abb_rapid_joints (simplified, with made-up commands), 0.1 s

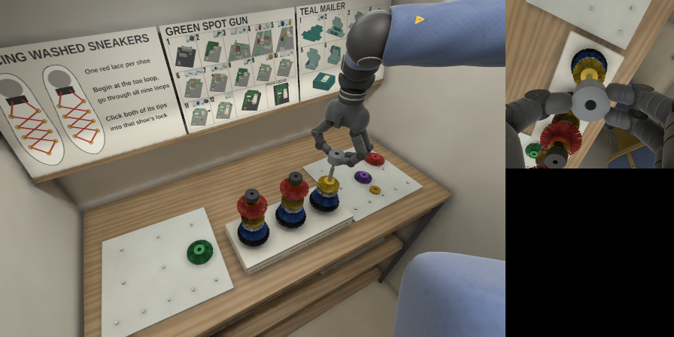R joints 144 18 -117 107 -68 47 -61, 642 -2 1073, 0 -1 -100, -55 -84 1, 34, tips 0 -30 159, 15 26 160, -15 27 160. Torso joints 448. Base. Camera 65 141 1542, 72 13 -68, 15 -99 -2
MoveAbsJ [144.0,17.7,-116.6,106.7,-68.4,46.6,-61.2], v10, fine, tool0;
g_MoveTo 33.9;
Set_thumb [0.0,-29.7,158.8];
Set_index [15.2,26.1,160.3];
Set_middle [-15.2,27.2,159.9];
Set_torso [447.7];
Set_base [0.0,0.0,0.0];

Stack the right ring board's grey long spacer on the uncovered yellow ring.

MoveAbsJ [143.6,17.7,-116.7,106.4,-68.4,47.0,-61.4], v20, fine, tool0;
g_MoveTo 18.9;
Set_thumb [0.0,-23.7,156.7];
Set_index [15.2,20.3,158.3];
Set_middle [-15.2,22.4,158.2];
Set_base [0.0,0.1,0.0];
